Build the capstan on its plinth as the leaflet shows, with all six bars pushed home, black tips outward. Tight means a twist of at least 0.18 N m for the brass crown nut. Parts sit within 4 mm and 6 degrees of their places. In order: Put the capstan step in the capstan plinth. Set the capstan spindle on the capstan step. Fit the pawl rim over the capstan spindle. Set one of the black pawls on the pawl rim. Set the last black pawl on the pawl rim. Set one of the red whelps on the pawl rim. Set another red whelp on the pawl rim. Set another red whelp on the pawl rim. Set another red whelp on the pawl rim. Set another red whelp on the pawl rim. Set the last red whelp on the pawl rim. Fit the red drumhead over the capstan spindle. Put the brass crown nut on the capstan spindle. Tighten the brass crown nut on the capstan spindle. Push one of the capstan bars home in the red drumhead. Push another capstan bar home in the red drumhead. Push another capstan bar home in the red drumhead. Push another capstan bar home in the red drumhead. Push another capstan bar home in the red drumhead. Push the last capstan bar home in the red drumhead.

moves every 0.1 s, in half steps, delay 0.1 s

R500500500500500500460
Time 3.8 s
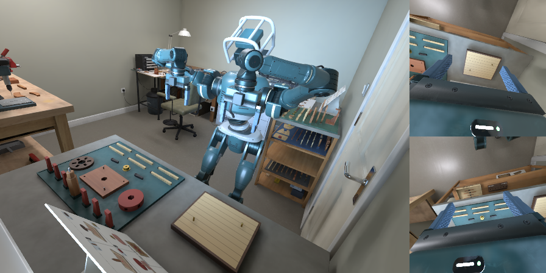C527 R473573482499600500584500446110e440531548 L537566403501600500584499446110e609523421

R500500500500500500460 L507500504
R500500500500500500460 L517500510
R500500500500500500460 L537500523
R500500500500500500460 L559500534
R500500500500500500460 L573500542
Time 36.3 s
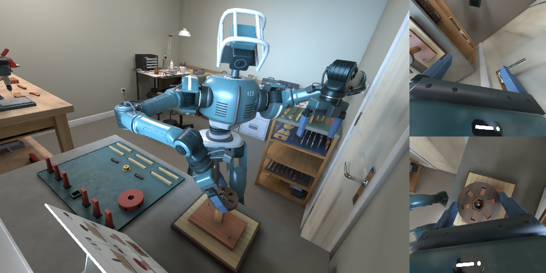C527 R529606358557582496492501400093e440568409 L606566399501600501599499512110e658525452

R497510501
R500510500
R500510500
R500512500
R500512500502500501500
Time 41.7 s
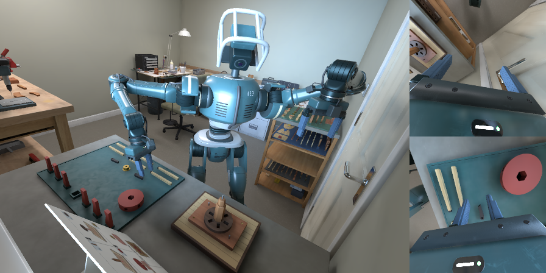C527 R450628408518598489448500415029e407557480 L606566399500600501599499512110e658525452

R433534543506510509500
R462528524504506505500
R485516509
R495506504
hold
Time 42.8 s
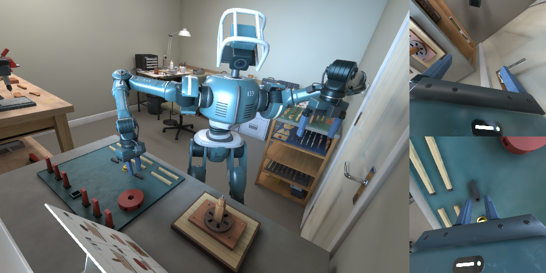C527 R440637414513599492443500418028e408555484 L606566399501600501599499512110e658525452

R500506500
hold
R500500500499498502472
hold
R500500500500500500500
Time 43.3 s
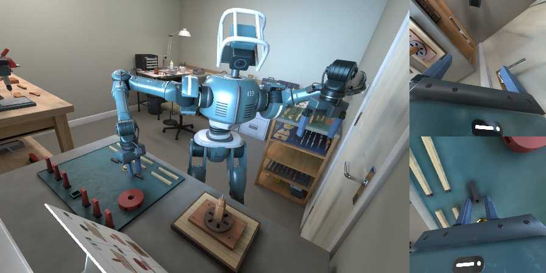C527 R440639414512599491444500417020e408555484 L606566399501600501599499512110e658525452

hold
hold
hold
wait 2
R510486495500506500500
R528472485500516500500
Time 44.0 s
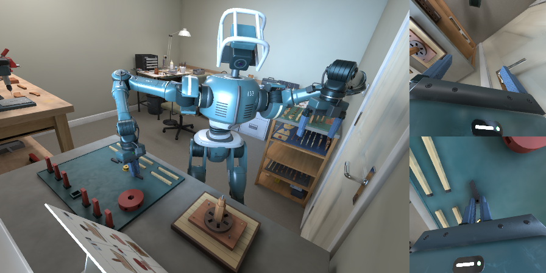C527 R440639414512599492444500417011e408555484 L606566399501600501599499512110e658525452

R560466467500534500500
R590466452500550500500
R610468443500560500500
R617472440500566500500
R620476438500570500500
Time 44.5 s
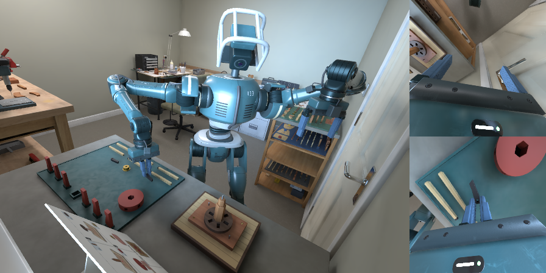C527 R460630404508599487416500446011e408561462 L606566399501600501599499512110e658525452

R620480438500570500500e545538340
R620482438500570500500e563526341
R619482437498570499500
R622486439498570499500
R620490438500568500500
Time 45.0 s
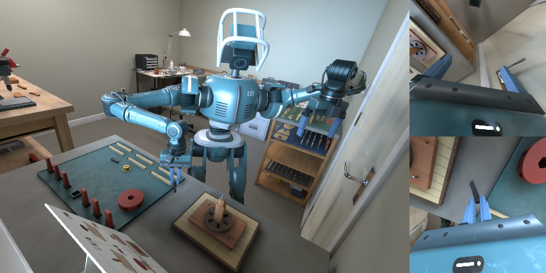C527 R492624388499599485400500505011e426569422 L606566399501600501599499512110e658525452

R618494441500566500500
R610502448499562502500
R580512462497546501500e590506445
R547520477498528499500
R518514490499512497500
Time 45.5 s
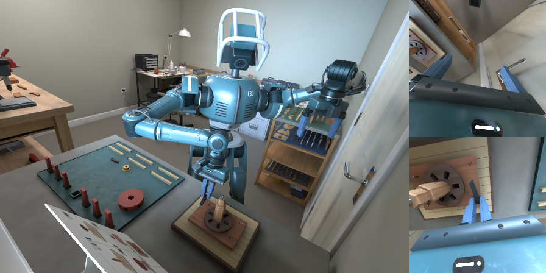C527 R518625375490599487415499553011e452572403 L606567399501600501599499512110e658525452

R507506497
hold
R500500500500500500500
hold
R498504499499502502500
R498508499
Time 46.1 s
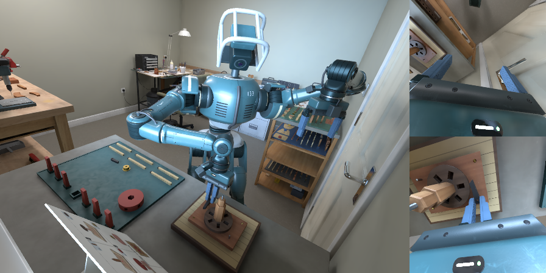C527 R520626374491599487418500557011e453573403 L606566399501600501599499512110e658525452

R498512499
R500512500
R499512502
R499512502
R500512500
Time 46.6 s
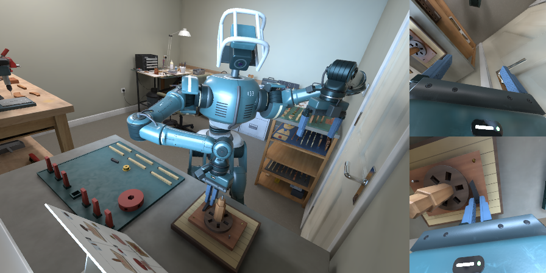C527 R519629374490599487418499557011e453574403 L606566399501600501599499512110e658525452

R500512500
R500510500
R500506500
R500508500
hold
R500500500
R500500500500500500500
hold
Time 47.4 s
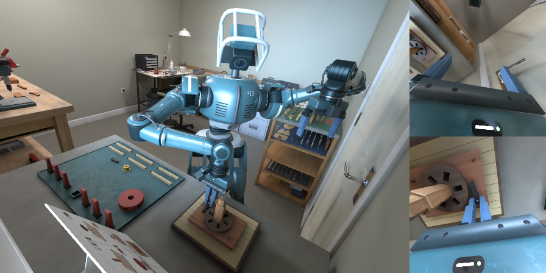C527 R519631374490599487418499557011e453575404 L606566399501600501599499512110e658525452

hold
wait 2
R500500500500500500510
R500500500500500500505
hold
hold
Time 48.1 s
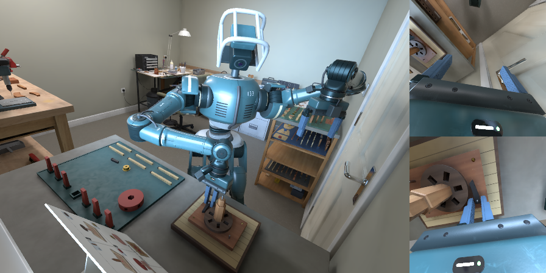C527 R519631374490599487418500557019e453575404 L606566399501600501599499512110e658525452

hold
hold
R498484499
R492464502500498500500
R467448508500490500500
R438444516500478500512
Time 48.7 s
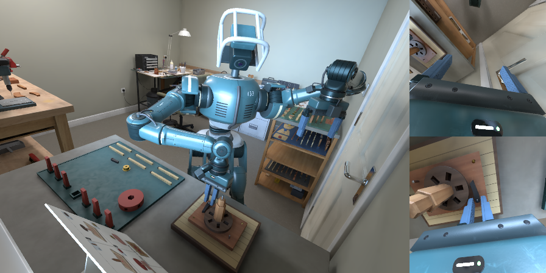C527 R518626375490599486417500556016e450572405 L606566399501600501599499512110e658525452

R407452525500468500500
R387468534500460500500
R379484540500456500500
R376494545502456501500
R378500549502456501500
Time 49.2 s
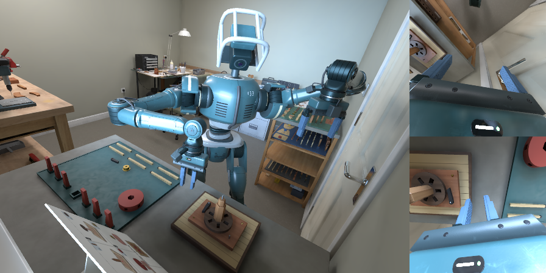C527 R491617382496599483403500526028e423567426 L606566399500600501599499512110e658525452

R380504553502454501500
R381508556502454501500
R383510560502456501500
R386512563500456500500
R386514566500456500500e488472650
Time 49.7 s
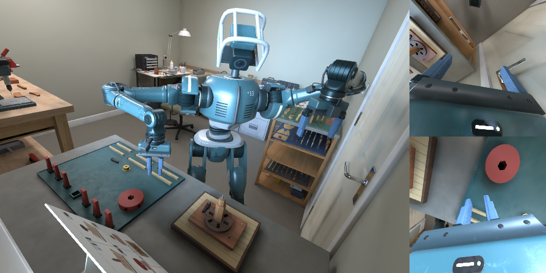C527 R460619397502599484401500486028e407560465 L606566399500600501599499512110e658525452

R389516570502454501500
R389516573502454501500
R392518577502454501500
R395518579500456500500e530482603
R399520581500456500500e532490585
